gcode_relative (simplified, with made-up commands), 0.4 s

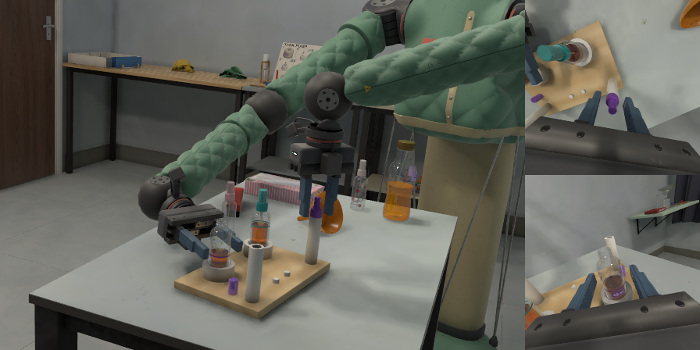R 1047 77 69, 15 98 -14, 99 -15 0, 60. L 863 137 123, -1 0 -100, -91 40 1, 40. Base. Camera 1727 757 449, -73 -64 -25, -67 73 9

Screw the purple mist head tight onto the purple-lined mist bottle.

T1 G91 G1 X0.2 Y0.8 Z0.4 A0.0 B0.0 C0.0 S32.5
T2 G91 G1 X0.5 Y0.3 Z0.1 A0.0 B0.0 C0.0 S16.4
